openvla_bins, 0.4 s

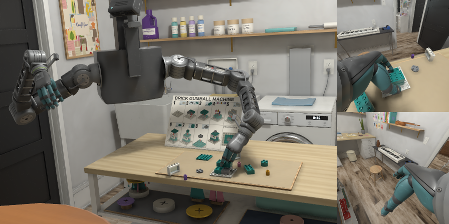R -439 -41 1512, 48 85 21, 6 21 -98, 96, tips 15 -12 123, 21 106 124, 4 106 125, -13 107 122. L 248 215 1677, -36 84 41, 44 -23 87, 37, tips 16 -11 124, 15 -83 125, 7 -43 74, -10 -40 66. Base. Camera 645, -7 -97 -21

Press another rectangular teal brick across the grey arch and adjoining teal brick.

128 128 128 128 128 128 255 128 128 128 128 128 128 128 128 128 128 128 128 137 114 145 110 135 103 98 128 128 128 128 128 128 128 128 128 128 128 128 128 128 128
